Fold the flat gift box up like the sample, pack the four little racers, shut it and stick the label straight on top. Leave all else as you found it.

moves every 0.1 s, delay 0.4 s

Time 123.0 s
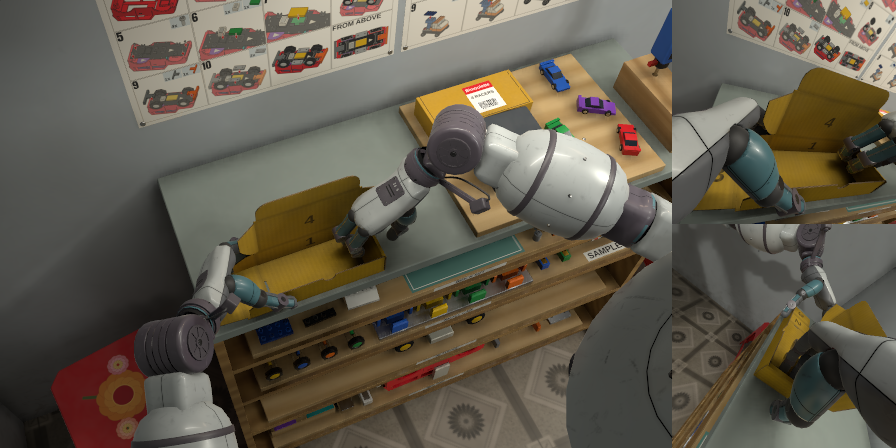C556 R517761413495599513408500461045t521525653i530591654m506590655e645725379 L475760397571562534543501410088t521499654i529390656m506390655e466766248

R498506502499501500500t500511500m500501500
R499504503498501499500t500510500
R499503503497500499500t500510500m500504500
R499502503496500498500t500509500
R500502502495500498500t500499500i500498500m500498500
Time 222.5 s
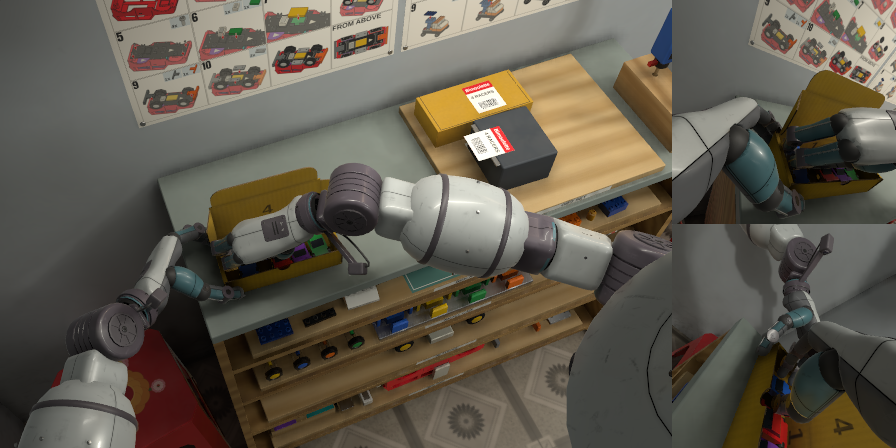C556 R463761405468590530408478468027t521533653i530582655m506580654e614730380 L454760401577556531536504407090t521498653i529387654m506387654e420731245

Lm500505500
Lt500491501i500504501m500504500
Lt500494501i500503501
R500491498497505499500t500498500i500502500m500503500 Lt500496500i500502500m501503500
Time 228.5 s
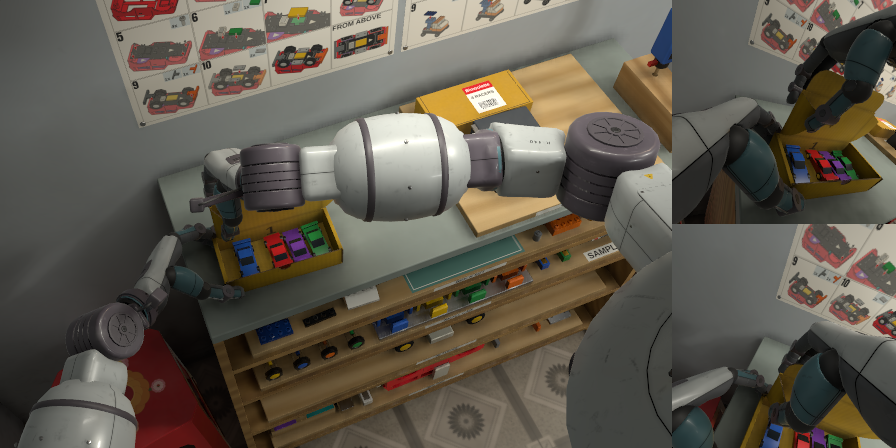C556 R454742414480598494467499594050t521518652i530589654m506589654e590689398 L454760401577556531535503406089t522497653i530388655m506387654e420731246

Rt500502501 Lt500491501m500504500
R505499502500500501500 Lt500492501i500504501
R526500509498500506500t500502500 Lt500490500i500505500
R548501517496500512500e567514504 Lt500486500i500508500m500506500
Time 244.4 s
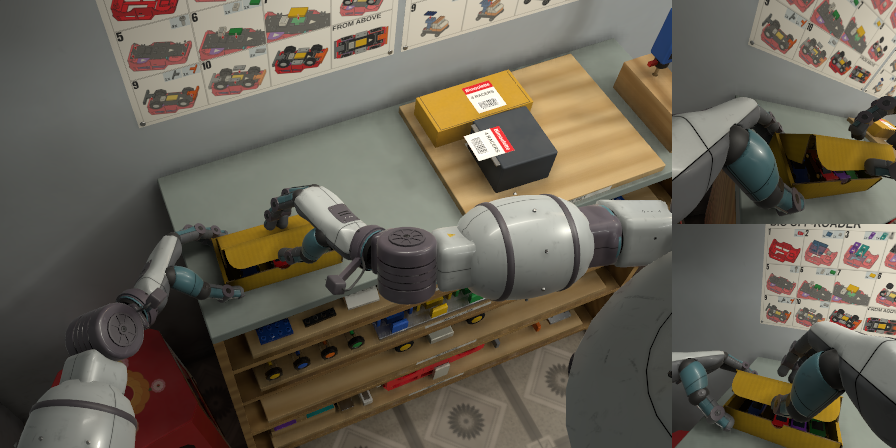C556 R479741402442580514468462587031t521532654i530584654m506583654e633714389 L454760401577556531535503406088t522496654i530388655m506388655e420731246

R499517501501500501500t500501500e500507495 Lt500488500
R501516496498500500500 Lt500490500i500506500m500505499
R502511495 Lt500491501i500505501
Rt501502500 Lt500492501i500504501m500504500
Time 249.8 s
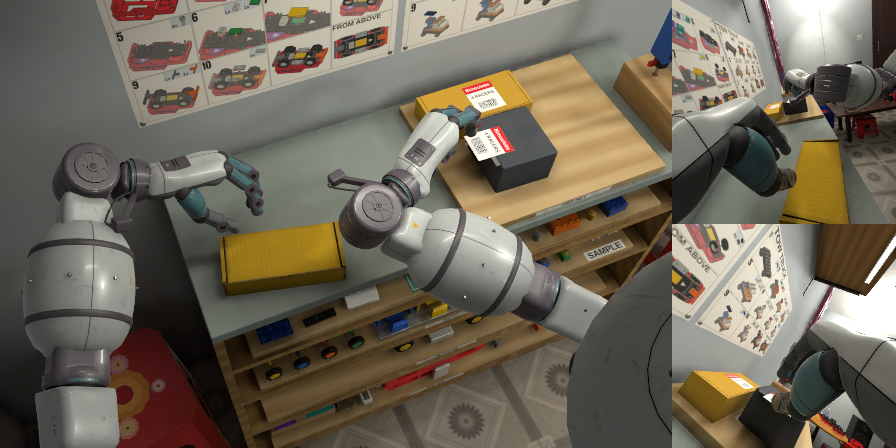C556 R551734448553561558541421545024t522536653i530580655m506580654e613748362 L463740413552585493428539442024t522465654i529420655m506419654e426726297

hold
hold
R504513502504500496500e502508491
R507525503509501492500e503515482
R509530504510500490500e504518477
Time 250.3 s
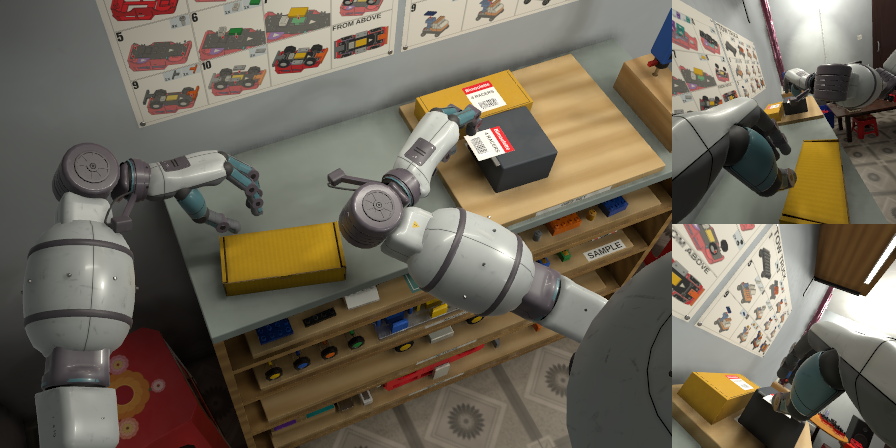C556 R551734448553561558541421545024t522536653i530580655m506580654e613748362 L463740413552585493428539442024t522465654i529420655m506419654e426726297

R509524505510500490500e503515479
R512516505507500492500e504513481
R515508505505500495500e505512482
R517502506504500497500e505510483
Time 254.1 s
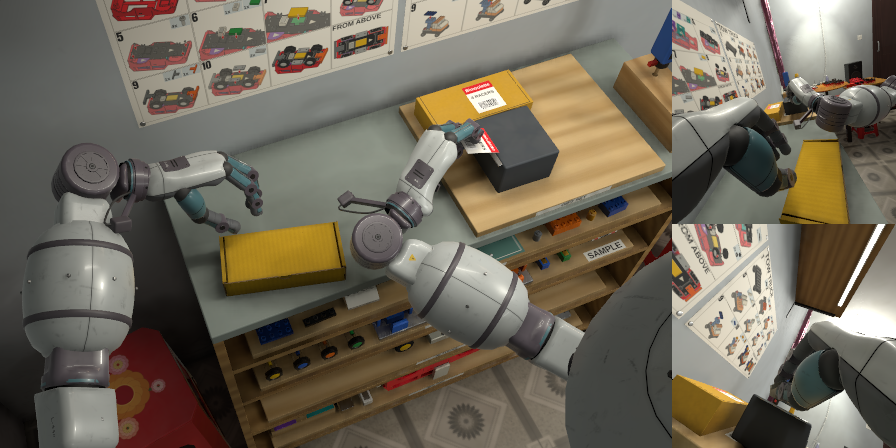C556 R553736450563537568525407527000t521551653i530565655m506567654e610758348 L463740413552585493428539442024t522465654i529420655m506419654e426726297

R485501489500492503500
R470502478500485505500e506508488
R459503469501480507500e508510484
R457503468501478508500t503508498i499493497m500498499e509509484
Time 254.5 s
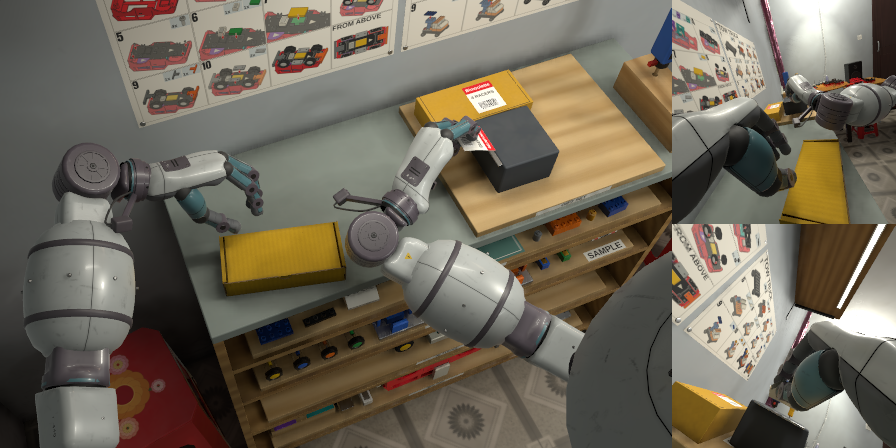C556 R553735450563537568525407527000t521550652i530565655m506567654e609758348 L463740413552585493428539442024t522465654i529420655m506419654e426726297

R455504467501477508500t503509497i499492497e509509483
R455504468501476508500t503510497e510507486
R454503468501476508500e510506488
R454502468501476508500e509504491
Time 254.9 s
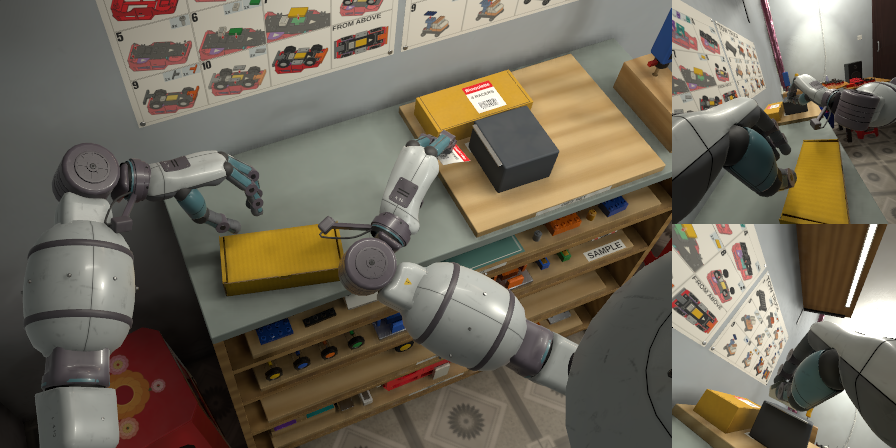C556 R537736439540542582526409534000t521550652i530565655m506567654e612762342 L463740413552585493428539442024t522465654i529420655m506419654e426726297

R454503468500477508500t504509497e508503494
R455504469500477508500e508502496
R454505470501476508500e508501498
R454506470501476508500e508499501
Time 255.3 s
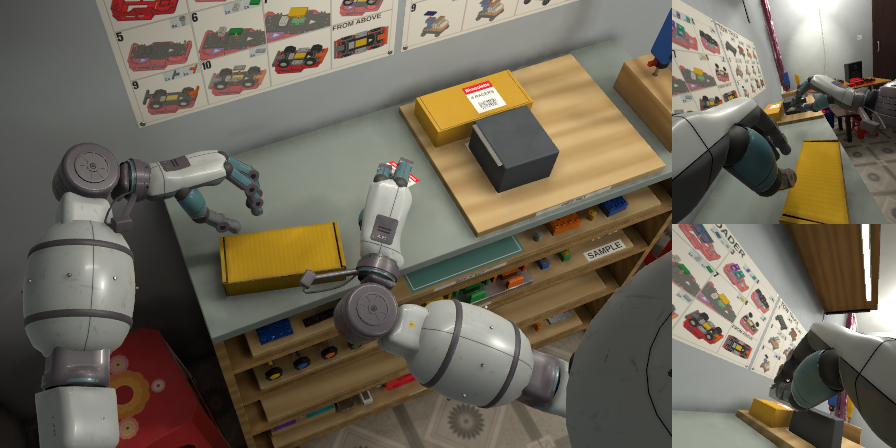C556 R516738425506544590523412541000t521551652i530565655m506567654e615765337 L463740413552585493428539442024t522465654i529420655m506419654e426726297

R455509471500477508500e507498503
R458511473500478508500e506497505
R465513478500481507500
R474512484501485505500
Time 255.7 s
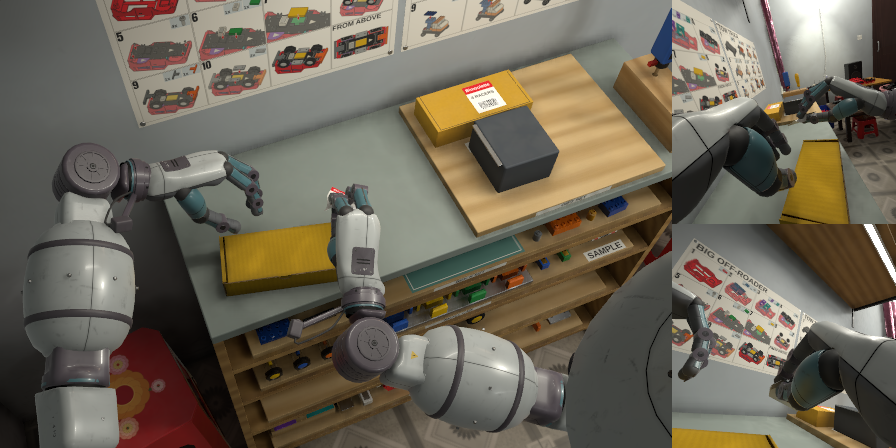C556 R496740412473542586518414548000t521551652i530565655m506567654e618765336 L463740413552585493428539442024t522465654i529420655m506419654e426726297

R486507491500491503500
R495503497
R500501500500499500500t504507498m500499499
Rt504506498i499494497
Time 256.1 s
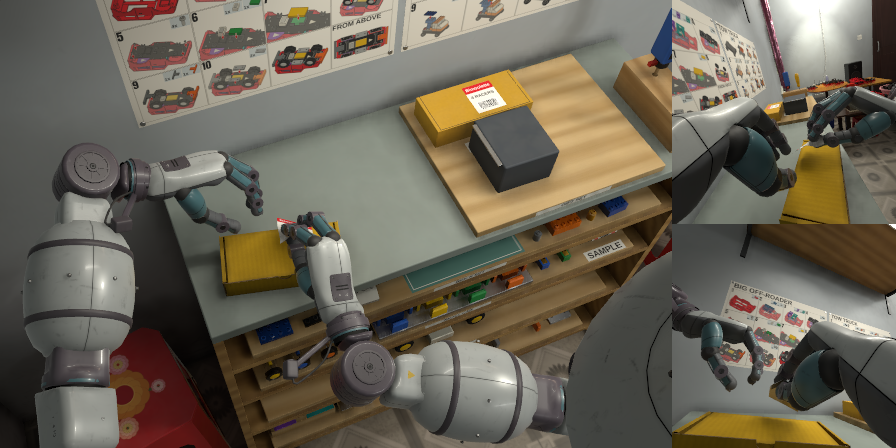C556 R480744401447538576513416552000t521551652i530565655m506567654e619764337 L463740413552585493428539442024t522465654i529420655m506419654e426726297

R500500501500500499500m500499500 L500501500
R497501501501498493500m500499500 L500505500
R495502501501497486500e505493514 L500509500
R495503501502496482500 L500512500
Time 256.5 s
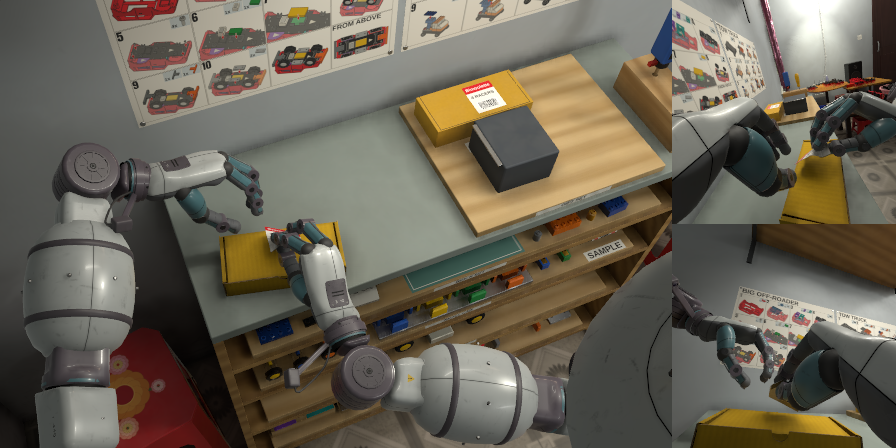C556 R479745400445538574512416552000t521551652i530565655m506567654e619764337 L463740413552585493428539442024t522465654i529420655m506419654e426726297

R494503501502495482500 L500511500
R494503501501495482500 L500507500
R495502501501496483500t504507498i500493498e502489518 L500502500
R497502500501497489500t504508497i500492497m500498499
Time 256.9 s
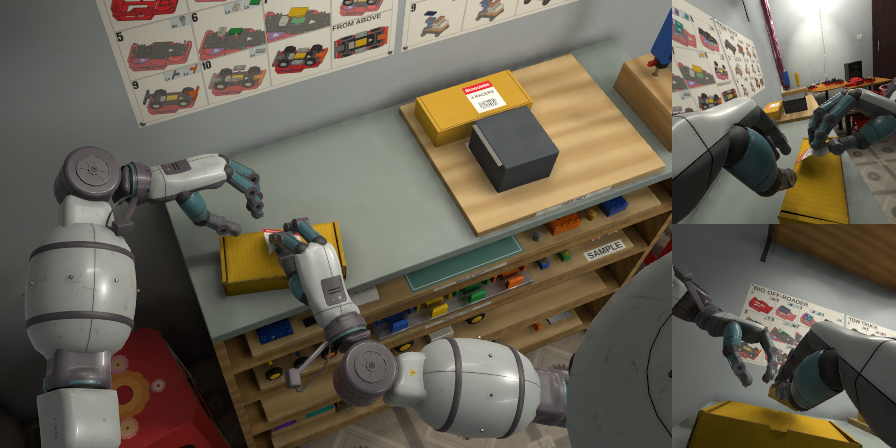C556 R478746401448544573500414551000t521551652i529565654m506567654e620763340 L463742413552585493428539442024t522465654i529420655m506419654e426727297

Rt504509497i500491497
Rt504508498i500493497
Rt503506499i500494498m500499500
hold
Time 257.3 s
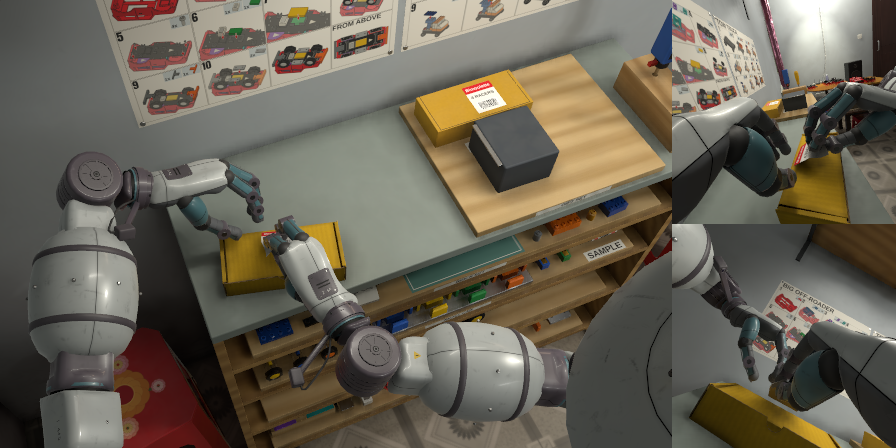C556 R476747401456554572475416547000t521551652i530565654m506567654e621758348 L462745413552585493428539442024t522465654i529420655m506419654e427728296

Rt503506498i499494498
R500501500499500501500 L503501501
R501504501499499502500 L507503502500501500500
R502506502499498502500 L511505502
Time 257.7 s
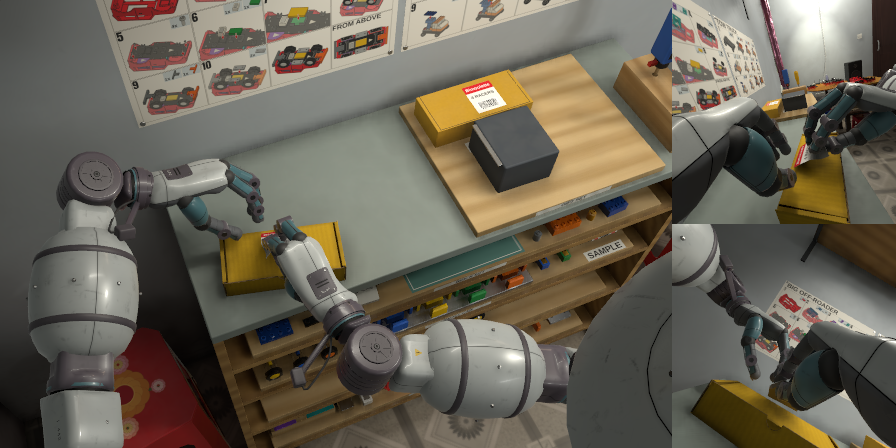C556 R476748401456554572474416548000t521551653i530565655m506567655e622758348 L463745413552585493428539442024t522465654i529420655m506419654e427728296

R502507503498498503500 L512505503
R501505502498498502500 L509504502
L504502501
hold
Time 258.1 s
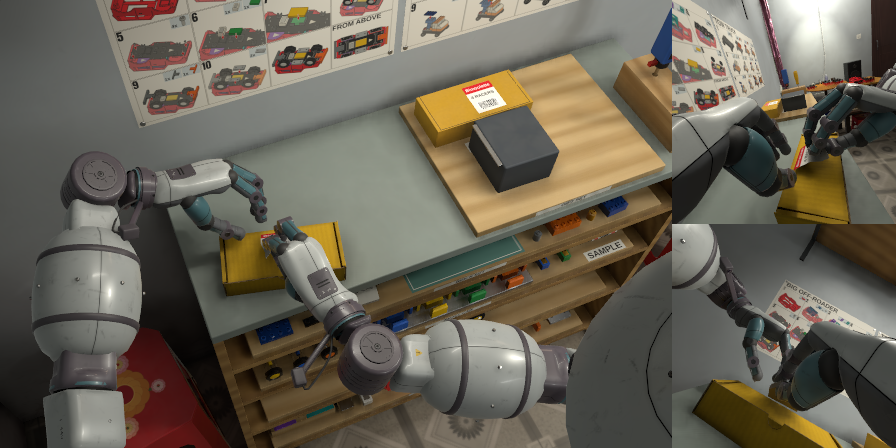C556 R476749401454554570475416548000t521551652i530565655m506567655e623758348 L465746414552585492428539443024t522465654i529420655m506419654e428729297

hold
hold
L507501501
R500500499 L515501502
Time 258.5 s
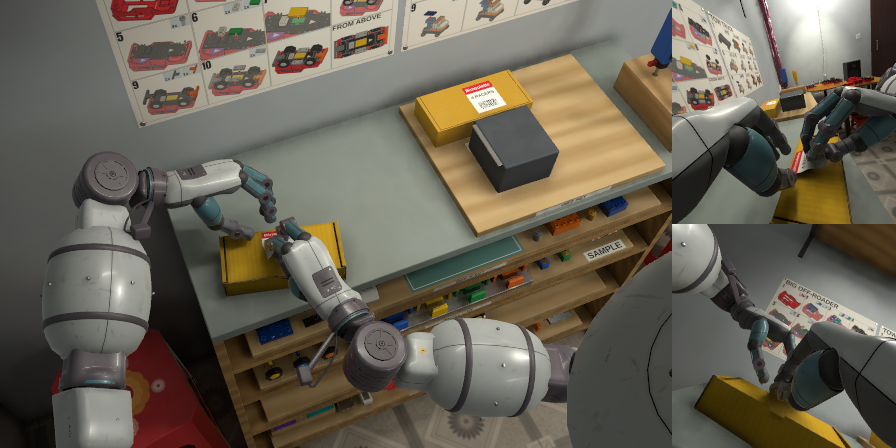C556 R476750402452554569476416549000t521551652i530565655m506567655e624758348 L467747414552585492428539443024t522465654i529420655m506419654e429729298

R500500498 L519501503
R500500498 L519501503
L519501502
R500500499 L519501502
L518501503
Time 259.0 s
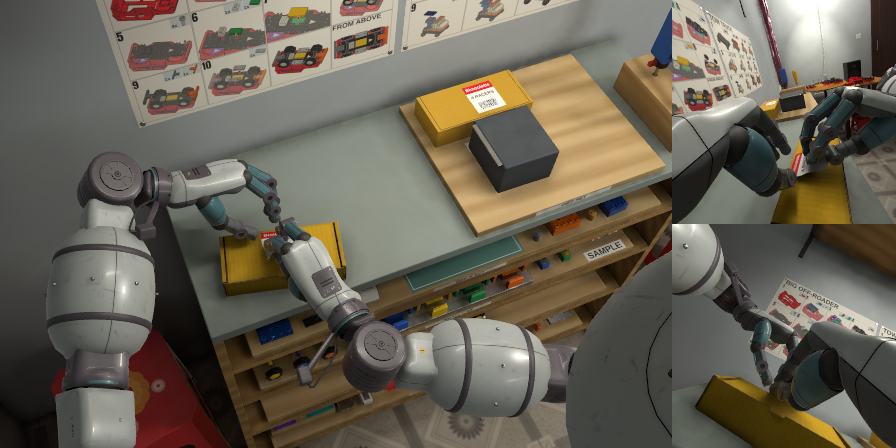C556 R476750401452554569476416549000t521551652i530565655m506567655e624758347 L471747415552585492428539443024t522465654i529420655m506419654e430731298

L517502503
L511505501
L504507500
L500508500
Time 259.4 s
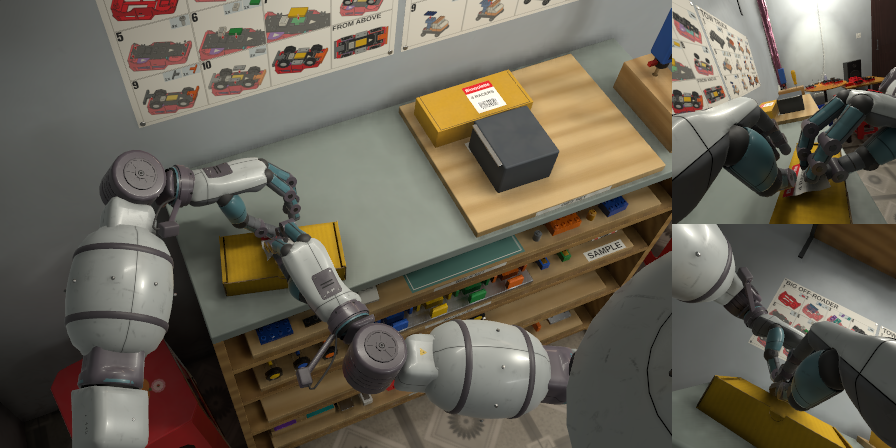C556 R476750401452554569476416549000t521551652i530565655m506567655e624758347 L479748416552585492428539443024t522465654i529420655m506419654e433733299

L500509500t499501500
L500508500t499503500
Rt503503499i500495498m500501500 L500506500t498506501
Rt503504499 L500501500t497508502
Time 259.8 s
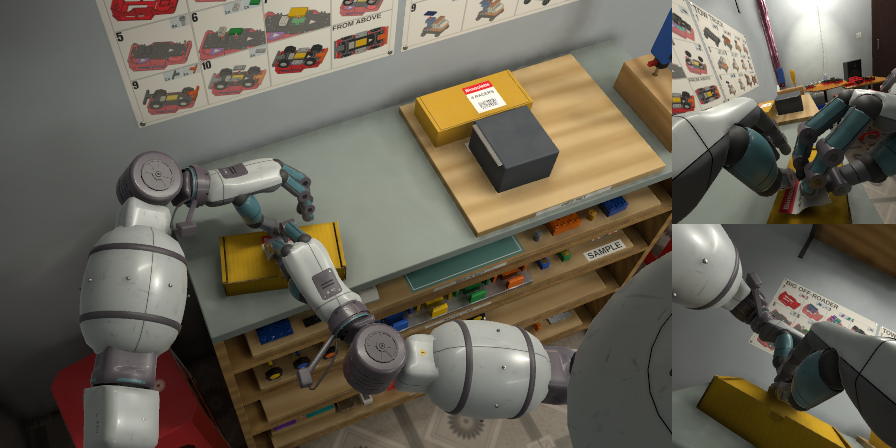C556 R476750401452554569476416549000t521550652i530565655m506567655e624758347 L483749417552585492428539443022t522462653i529420655m506419654e434734300

R499500502t503505499i500494498 L498496500t497509502
Rt502503499i499496498m500499499 L494496499t497510502
L489498498t498508501
R500501500 L487500497
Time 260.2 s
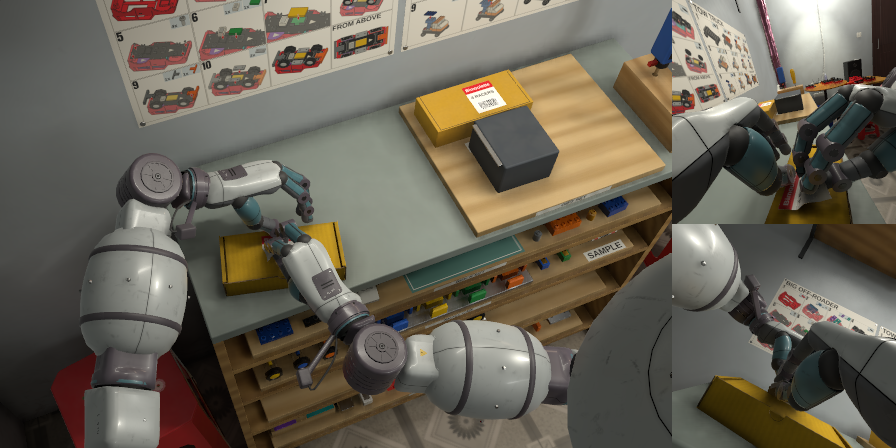C556 R476750401452554569476416549000t521550652i530565655m506567655e624758347 L483750417552585492428539443018t523458652i529420655m506419654e434734300

Ri500496499 L487502497
L492505498e496497497
L497507499
L499509499
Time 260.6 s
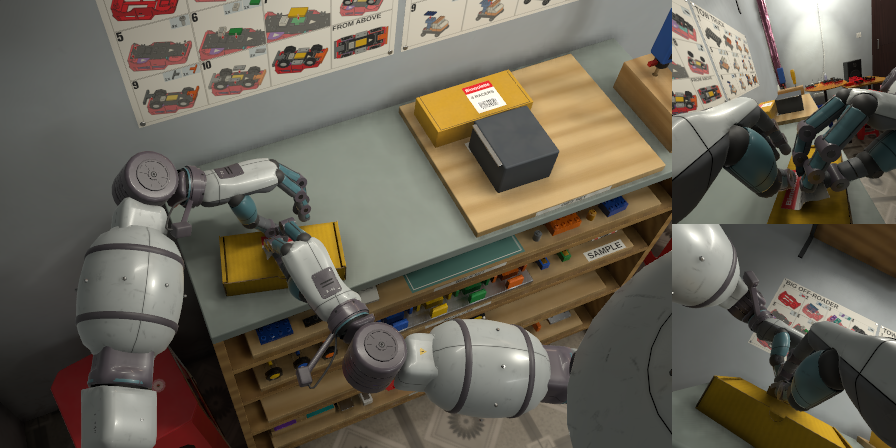C556 R476750401452554569476416549000t521550652i530565654m506567654e624758347 L480749416552585492428539443025t521465653i529420655m506419654e433733299

L500510500
L501510500
Lt497509502
hold
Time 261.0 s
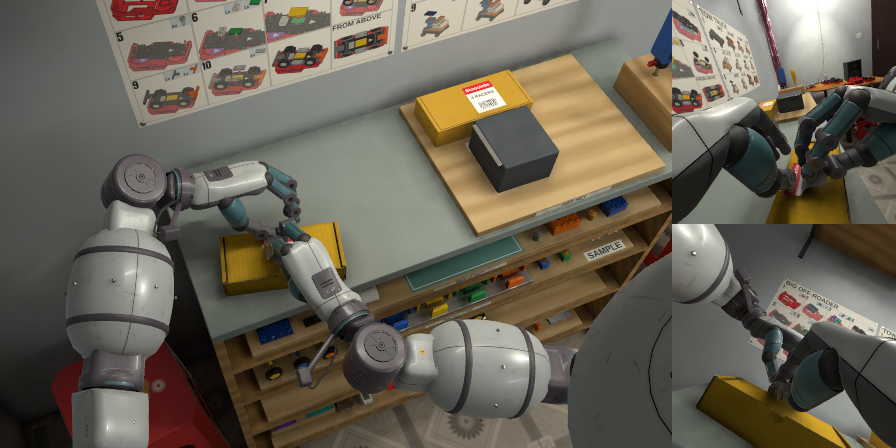C556 R476750401452554569476416549000t521550652i530565655m506567654e624758347 L477749415552585493428539443023t522463653i529420655m506419654e432732298

Lt496510503
Lt495511503
Lt495512503
R499500502 Lt495513502
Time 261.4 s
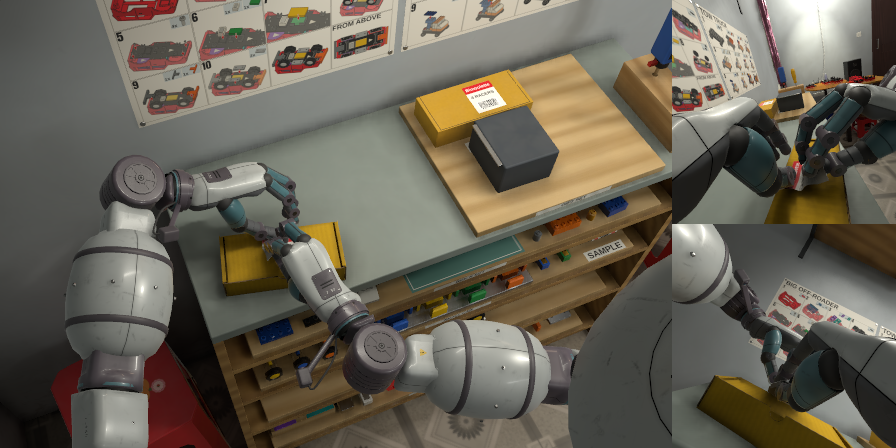C556 R476750401452554569476416549000t521550652i530565655m506567654e624758347 L477750415552585492428539443021t523461652i529420655m506419654e432732298

R499501503
Lt495514502
Lt494514502
Lt494515502
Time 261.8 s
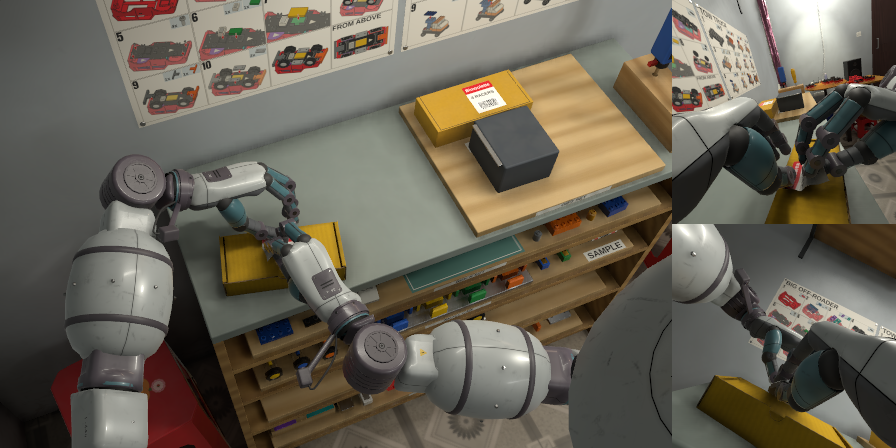C556 R476750401452554569476416549000t521550652i530565655m506567654e624758347 L477749415551585492428538443021t523461653i529420655m506419654e432732298

hold
Rt501502500i500498499 Lt494516502
R500500501t500501500i500499500
Rt500499500i500501500m500501500 Lt494517501
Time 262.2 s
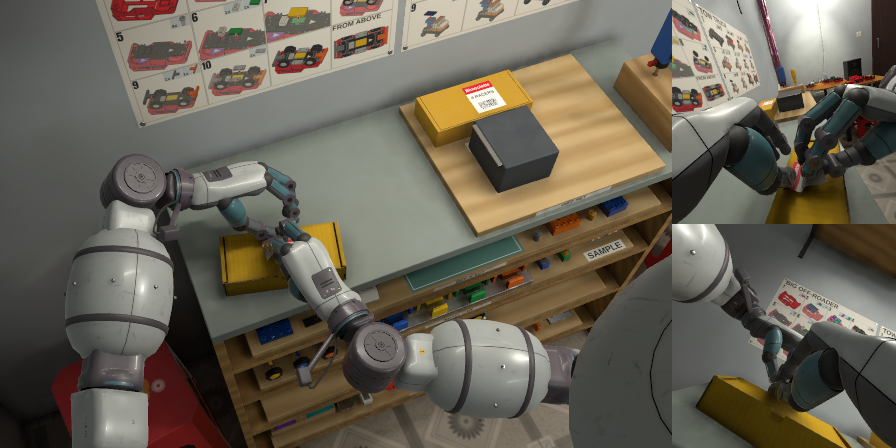C556 R476750401452554569476416549000t521550652i530565655m506567654e624758347 L477749415551585492428538443021t522461653i529420655m506419654e432732298

Ri500501500 Lt493517501
Rt500499500i500501500m500502500 Lt493517501
Rt500498500i500502500m500502500 Lt493517502
Rt500494500i500505500m500505500 Lt493517502
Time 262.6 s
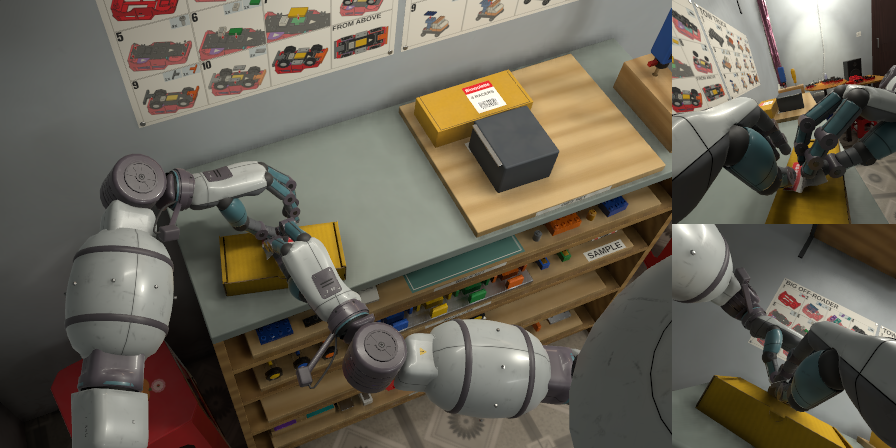C556 R476750401452554569476416549000t521549653i530565655m506567654e624758347 L477749415551585492428538443022t522462653i529420655m506419654e432732298

Rt500492500i500508500m500505501
Rt500492500m500505501 Lt493518502
Rt499493500
R499501502498500500500t499495501
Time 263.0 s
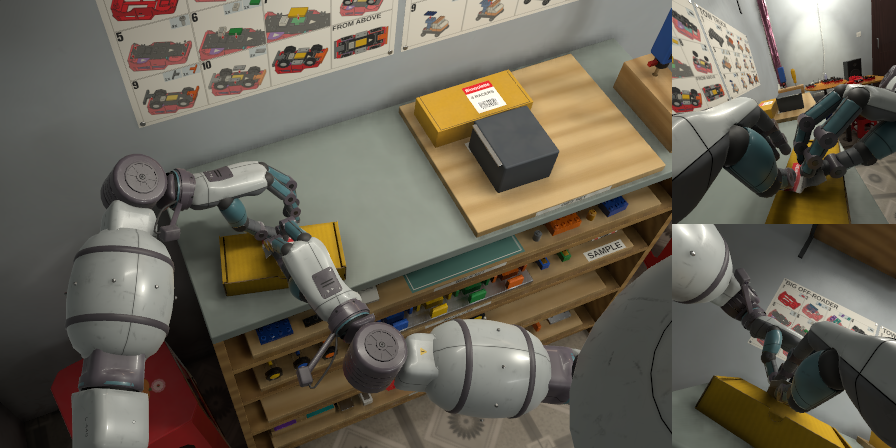C556 R476750401452554569476416549000t521547653i530567655m506569654e624758347 L477749415552585492428539443023t522463653i529420655m506419654e432732298

R499499504493500499500e498497506
R498497506488500498500e496495510
R498495507483500498500t499500500e493494512 Lt493519502
R498497507481500498500t499501500e492493512
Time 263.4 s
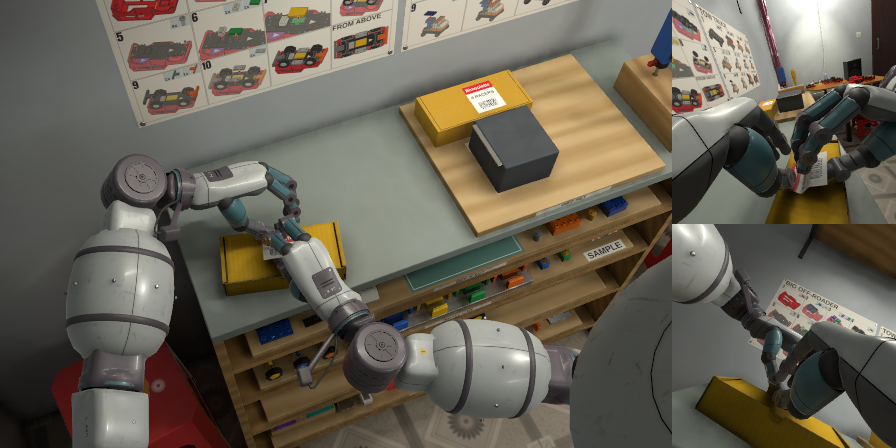C556 R476750401452554569476416549015t522539653i530574655m506574655e624758347 L477749415552585492428539443023t522463653i529420655m506419654e432732298

R498498505480500497500t499502500
R498500505481500497500t500502500
R498500504481499497500t500502500 Lt493519502
R499501504481499497500t501502500e491491513
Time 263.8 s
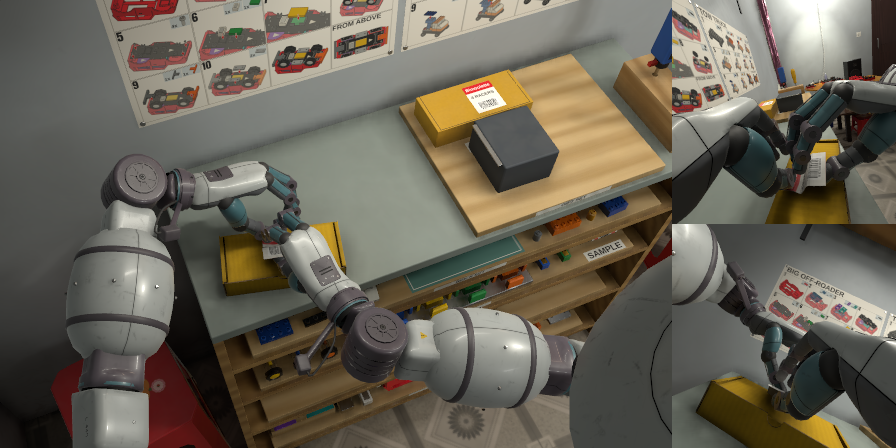C556 R476749403453567557474428564018t521536654i530574655m506574655e621756352 L477749415552585492428539443023t522463653i529420655m506419654e432732298

R499501504482500497500t501502500e490491513
R499502502484500497500t501502500e490493510
R499502499486500498500
R499501497488500498500
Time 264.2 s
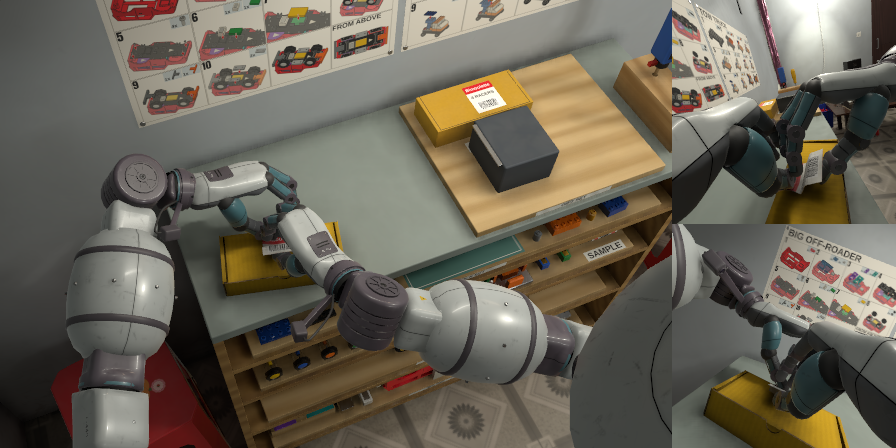C556 R476749403456582537471449581015t520539653i530574655m506574655e617753356 L477749415552585493428539443023t522464653i529420655m506419654e432732298

R500500494490500498500
R501498490493500499500t500501500
R502495485495500499500e498500500
R502493480498500499500e499501499
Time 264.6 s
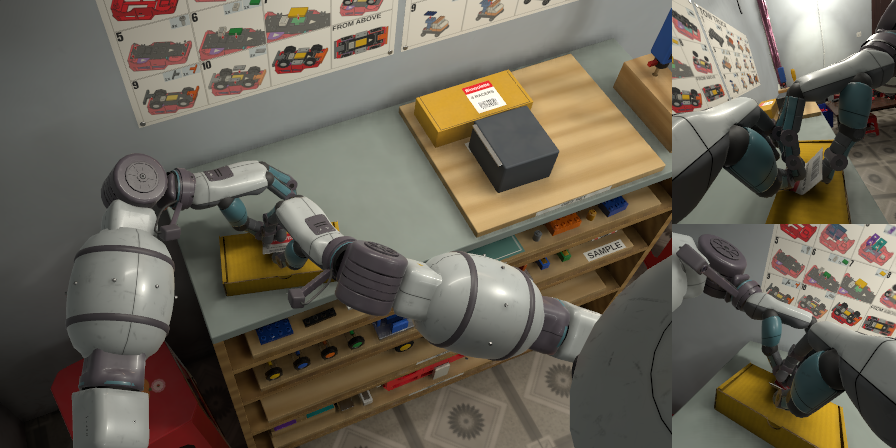C556 R476750402459589518470468590013t521541653i530574655m506574655e613751359 L477749415552585492428538443024t522464653i529420655m506419654e432732298

R503490477502500500500e500503496
R502493480503500500500e500505494 Lt493518502
Re500502497
R499500499 Lt493518502
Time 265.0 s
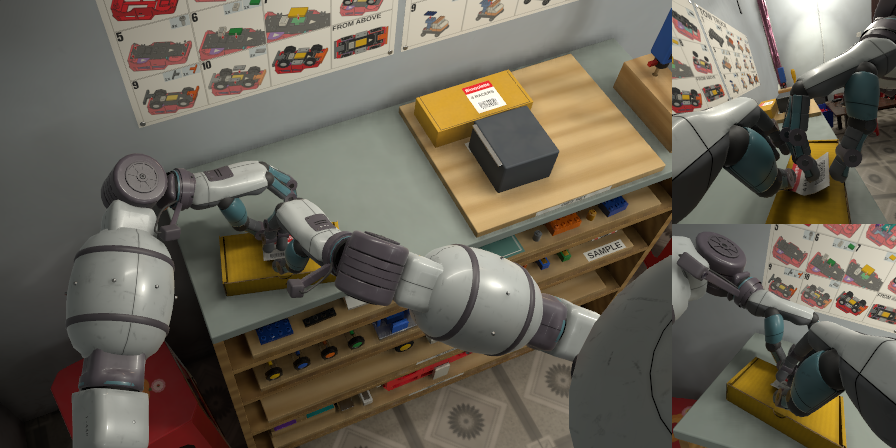C556 R477748396461591510469477592012t521542653i530574655m506574655e612751358 L477749415552585492428539443024t522464653i529420655m506419654e432732298

hold
hold
hold
hold
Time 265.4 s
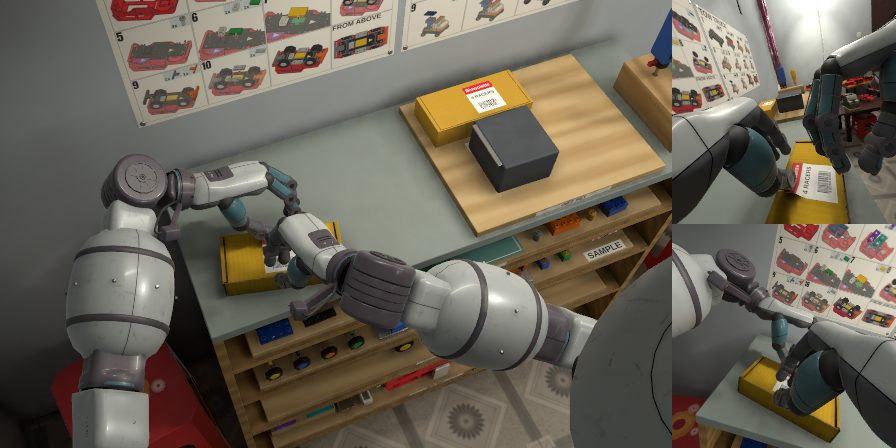C556 R478745390460591513469474592012t521542653i530574655m506574655e612752357 L477749415552585493428539443024t521464653i529420655m506419654e432732298

R498502502
hold
hold
hold
R500503504501502494500t500497500i500503500m500503500
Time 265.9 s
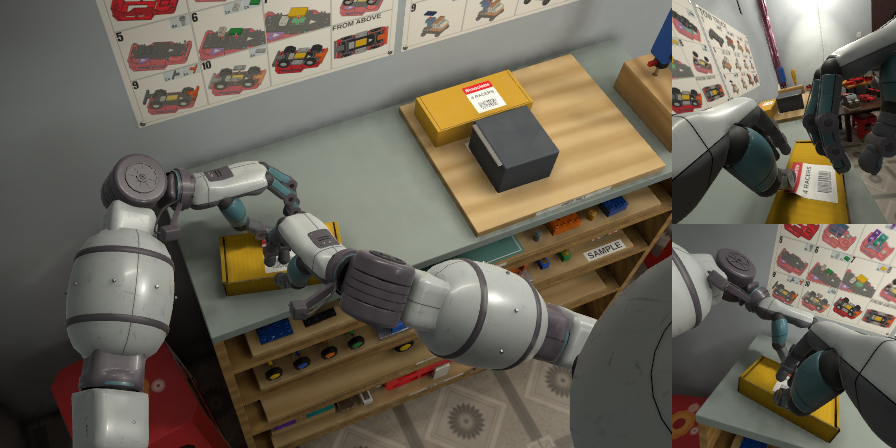C556 R478745390460591512469474592012t521542653i530574655m506574655e612752357 L477749415552585493428539443023t521464653i529420655m506419654e432732298

R500505506502504487500t500493500i500506500m500506500
R498505508502505483500t500490500i500509500m500509500
R498506508502505483500t500489500i500511500m500511500
R499506508503505484500t500491500i500509500m500509500e476486514
R500507508502504486500e480487512
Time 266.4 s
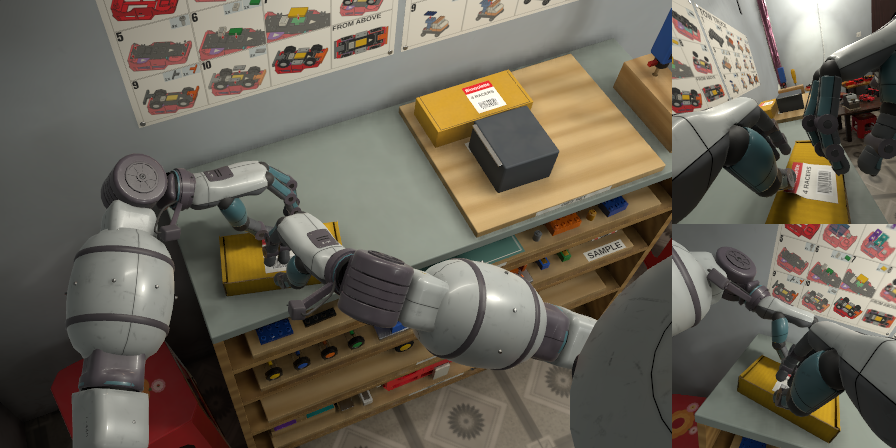C556 R478746391465593514469475592015t521540653i530576655m506576655e608751359 L477749415552585493428539443024t521464653i529420655m506419654e432732298

R499509510501503492500e489492507
R498512510500501497500
R498513507
R499512504
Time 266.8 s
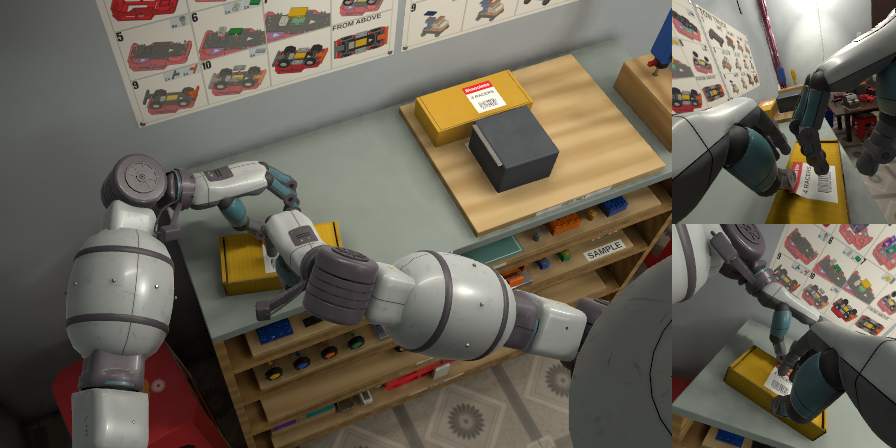C556 R479748394489597520471478593039t521529653i530588655m506588655e599746364 L477749415552585492428539443023t521463653i529420655m506419654e432732298

R499512502
R499511501
R500507498
R500506494
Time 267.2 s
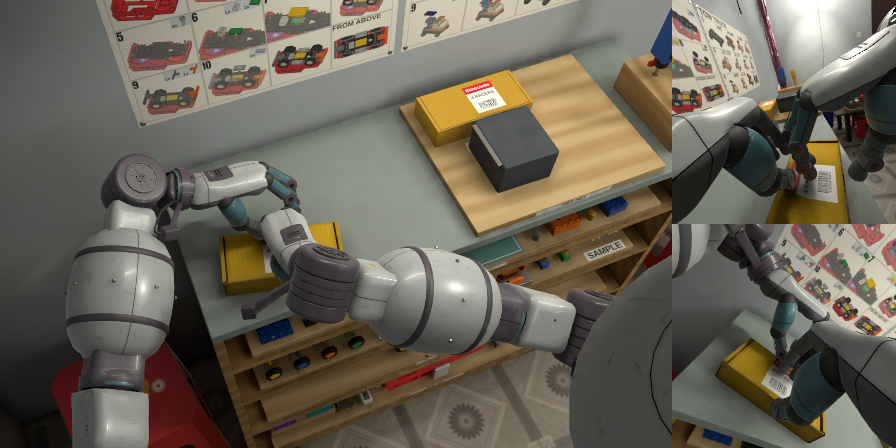C556 R479752397494598520471479593041t521527653i530589655m506589655e598745364 L477749415552585492428539443023t521463653i529420655m506419654e432732298

R501506492
R501506491
R501506490m501496500 Lt494518501
R500505490
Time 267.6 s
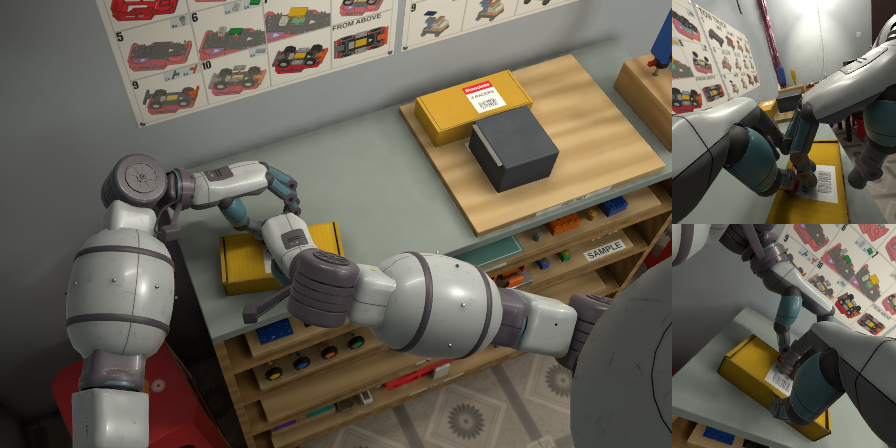C556 R479755396493598521471478593043t521527653i530589655m505591655e599747362 L477749415552585493428539443023t521464653i529420655m506419654e432732298

Rm501495499
R499505498m500494499
Rm500494499
Rm500494499
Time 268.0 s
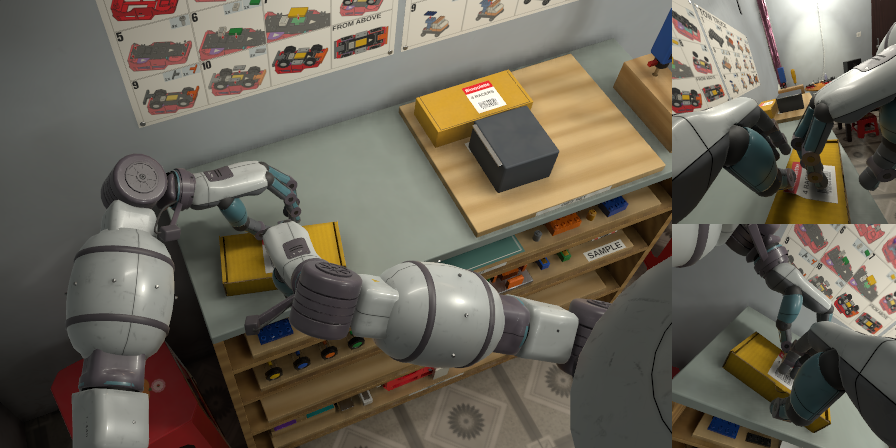C556 R480755393493597522471477593043t521527653i530589655m505593655e599748361 L477749415552585493428539443023t521464653i529420655m506419654e432732298

L500510500t494517502
L500506500
Rm500497500 L500500500
L500493500
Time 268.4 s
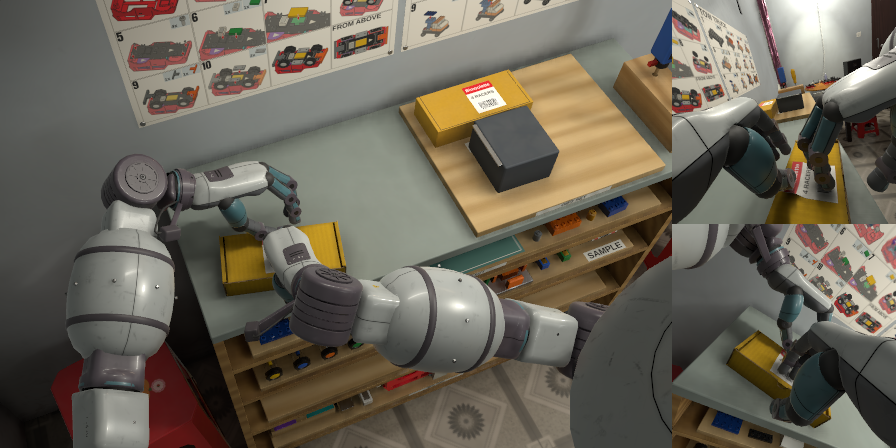C556 R480755391493597521471478593043t521527653i530589655m506590654e599748360 L477749415552585493428539443024t521464652i529420655m506419654e432732298

Ri499500500 L499489500t496513502
Rm500499501 L499491500t498506501
Lt503490500
Ri500501500m500500501 Lt505486499
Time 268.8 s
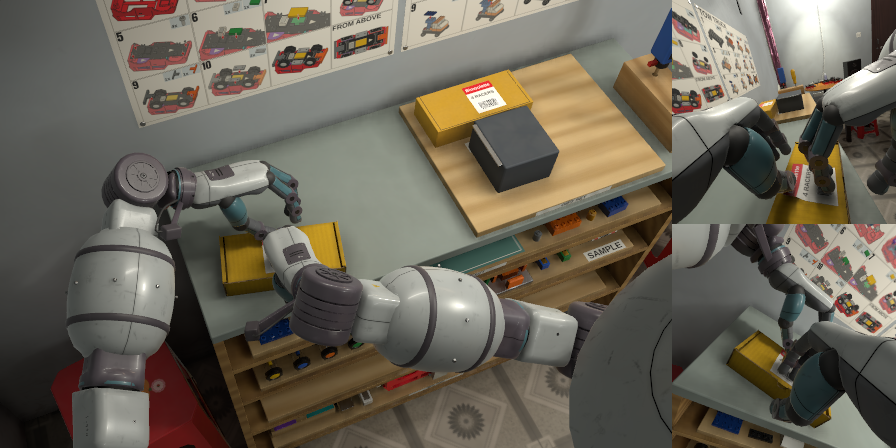C556 R480755391493597521471478593041t521527653i530589655m506587654e599748360 L478748415552585492428538443033t518473654i529420655m506419654e431732298

Lt505487498
Rm500501501
hold
Rm500502501 L498503500t500499500
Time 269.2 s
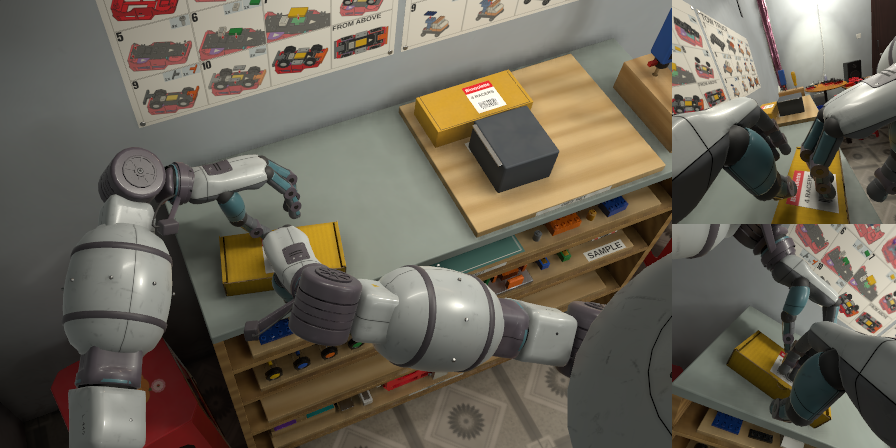C556 R480755391493597521471478593041t521527653i529589655m506587654e599748360 L478745415552585492428539443031t519471655i529420655m506419654e431731299

L495506499
R500505500m500502501 L493509499
Rm500503502 L492510499500499500500
L494509499
